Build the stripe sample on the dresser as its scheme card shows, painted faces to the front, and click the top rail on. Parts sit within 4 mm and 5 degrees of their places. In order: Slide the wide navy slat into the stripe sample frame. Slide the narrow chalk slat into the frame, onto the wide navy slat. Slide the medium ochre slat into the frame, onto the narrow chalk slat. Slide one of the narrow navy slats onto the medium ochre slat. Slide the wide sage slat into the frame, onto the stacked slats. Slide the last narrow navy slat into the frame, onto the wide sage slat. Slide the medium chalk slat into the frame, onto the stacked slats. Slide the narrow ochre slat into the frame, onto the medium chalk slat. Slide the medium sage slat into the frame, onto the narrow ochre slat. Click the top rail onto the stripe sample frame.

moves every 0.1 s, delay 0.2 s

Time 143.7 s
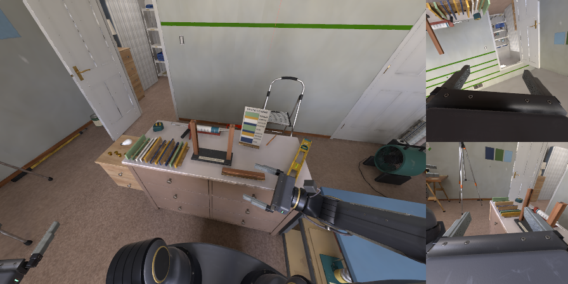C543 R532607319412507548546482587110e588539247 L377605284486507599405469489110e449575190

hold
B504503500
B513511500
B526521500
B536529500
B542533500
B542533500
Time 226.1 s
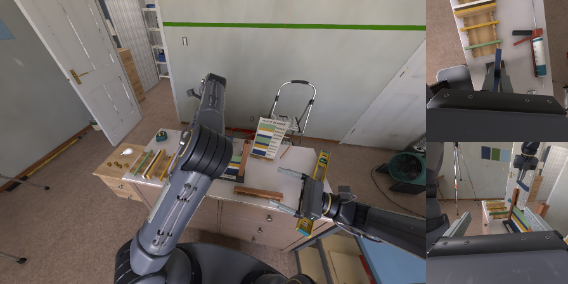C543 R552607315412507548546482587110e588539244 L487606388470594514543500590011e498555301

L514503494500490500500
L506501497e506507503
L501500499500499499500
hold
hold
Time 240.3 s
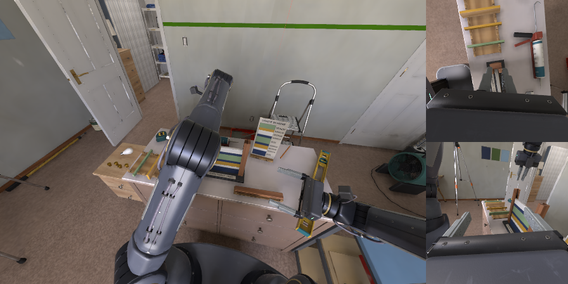C543 R552607315412507548546482587110e588539244 L486601387468593516546501589019e491551301

L462529508500525500500
L462538508499525500500
L463543507499525499500
L464546507500524499500
L466546507500523500500
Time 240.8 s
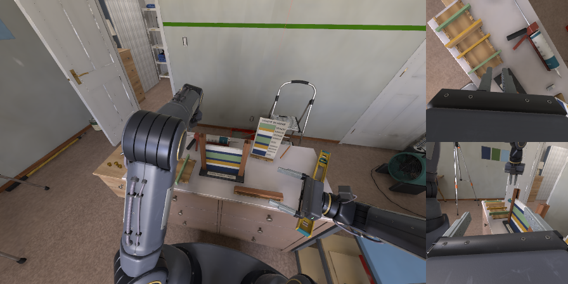C543 R552607315412507548546482587110e588539244 L466615392479594527581501558019e475543299

L467547506500523500500
L467548506500522499500
L466548506500522499500
L466548506499523500500
L468546505499522500500
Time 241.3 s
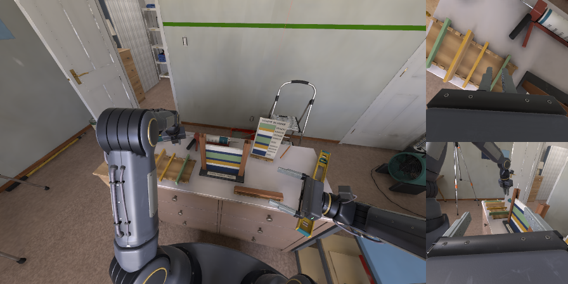C543 R552607315412507548546482587110e588539244 L448641396493594533598500520019e459546308

L473540504500519499500
L476533504501516499500
L483523502500511500500
L489515501500507500500
L495507500500504500500
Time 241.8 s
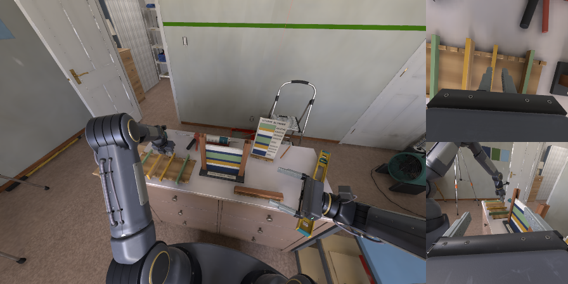C543 R552607315412507548546482587110e588539244 L433663399505594532599500485019e440557319

hold
hold
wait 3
L502499499
hold
hold
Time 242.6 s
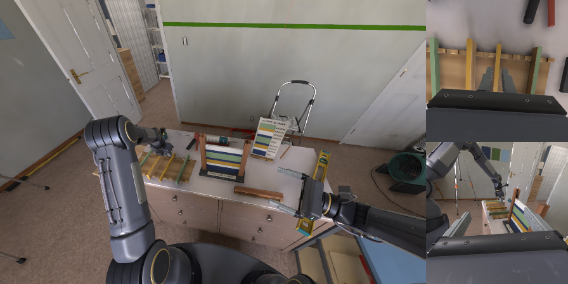C543 R552607315412507548546482587110e588539244 L431666399507595532598500480019e436560321

hold
L500505501
L501512503
L501518505
L501520506
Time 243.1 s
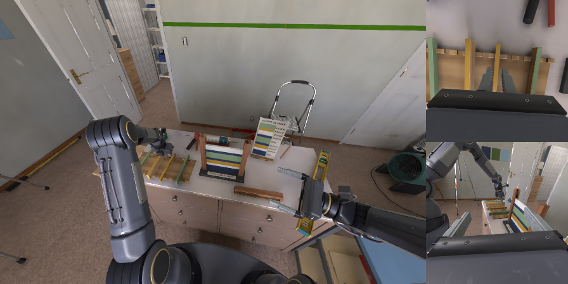C543 R552607315412507548546482587110e588539244 L432668400507595532598500480019e436560322

L501520506
L501519506
L501516505
L501512503501500500481
L501506501
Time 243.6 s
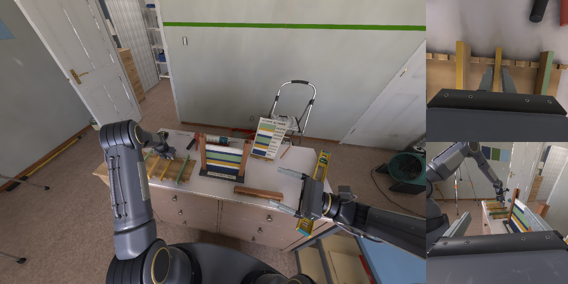C543 R552607315412507548546482587110e588539244 L432677403507595531598500480019e436568328

hold
hold
hold
hold
L500497500
L500489500
